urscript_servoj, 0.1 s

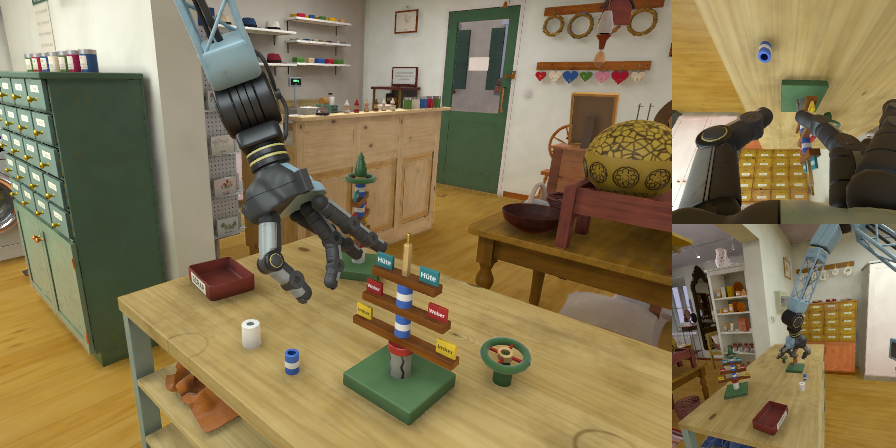R joints 49 37 15 121 -73 39 51, 459 -454 148, -16 -46 -87, 92 -39 4, 30, tips 0 -28 176, 30 124 157, 0 26 178, -30 122 159. Torso joints 633. Camera -91 -700 431, 89 34 -31, 37 -93 1
servoj([0.8577, 0.6394, 0.2677, 2.1065, -1.2792, 0.6754, 0.8985])
rq_move(204)
set_thumb([0.000, -0.028, 0.176])
set_index([0.030, 0.124, 0.157])
set_middle([0.000, 0.026, 0.178])
set_ring([-0.030, 0.122, 0.159])
set_torso([0.633])

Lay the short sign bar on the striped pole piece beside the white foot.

servoj([0.9140, 0.5891, 0.3214, 2.0288, -1.1462, 0.7379, 0.7110])
rq_move(205)
set_ring([-0.030, 0.126, 0.156])
